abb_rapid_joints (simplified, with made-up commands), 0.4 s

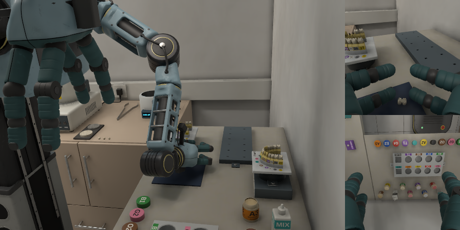R joints 20 107 -2 124 -66 96 123, 341 -360 374, 0 0 -100, 0 100 0, 112, tips 19 -66 131, 19 66 131, -19 66 131, -19 -66 131. L joints 65 -7 -138 69 -121 114 78, 395 184 46, 33 90 -27, 94 -34 0, 17, tips 19 16 109, 19 -16 109, -19 -17 109, -19 17 109. Torso joints 832. Base. Camera 541 -655 489, -24 90 -36, 97 23 -8
T_ROB_R: MoveAbsJ [19.6,106.8,-1.6,124.4,-66.2,95.7,122.6], v10, fine, tool0;
T_ROB_R: g_MoveTo 111.7;
T_ROB_R: Set_thumb [18.6,-65.9,131.1];
T_ROB_R: Set_index [18.6,65.7,131.2];
T_ROB_R: Set_middle [-18.6,65.7,131.2];
T_ROB_R: Set_ring [-18.6,-65.8,131.2];
T_ROB_L: MoveAbsJ [65.1,-7.2,-138.4,69.0,-121.3,114.0,78.1], v10, fine, tool0;
T_ROB_L: g_MoveTo 16.6;
T_ROB_L: Set_thumb [18.6,16.5,108.9];
T_ROB_L: Set_index [18.6,-16.3,109.1];
T_ROB_L: Set_middle [-18.6,-16.7,108.7];
T_ROB_L: Set_ring [-18.6,16.8,108.8];
Set_torso [832.0];
Set_base [0.0,0.0,0.0];

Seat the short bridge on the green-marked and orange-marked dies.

T_ROB_R: MoveAbsJ [19.6,106.8,-1.6,124.4,-66.2,95.8,122.6], v10, fine, tool0;
T_ROB_R: Set_thumb [18.6,-65.8,131.2];
T_ROB_R: Set_ring [-18.6,-65.7,131.2];
T_ROB_L: MoveAbsJ [68.0,0.5,-127.5,70.9,-113.7,109.3,80.9], v150, fine, tool0;
T_ROB_L: g_MoveTo 14.2;
T_ROB_L: Set_thumb [18.6,15.5,108.9];
T_ROB_L: Set_index [18.6,-14.3,109.1];
T_ROB_L: Set_middle [-18.6,-15.7,108.7];
T_ROB_L: Set_ring [-18.6,15.9,109.1];
Set_base [-0.1,0.2,0.0];
